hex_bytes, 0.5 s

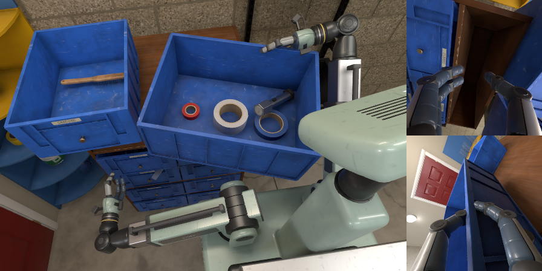R 180 548 682, -96 26 -9, 17 81 56, 14, tips 0 -9 145, 12 7 146, -12 39 145. L -384 939 418, -7 5 100, -19 -98 4, 38, tips 0 28 146, 12 -27 146, -12 -27 146. Camera 2017, -3 84 55, 100 4 0

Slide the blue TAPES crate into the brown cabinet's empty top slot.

6D87119648A76B379BFFF800800800800800800800800800800800800800800800B21800800800800800800800800800
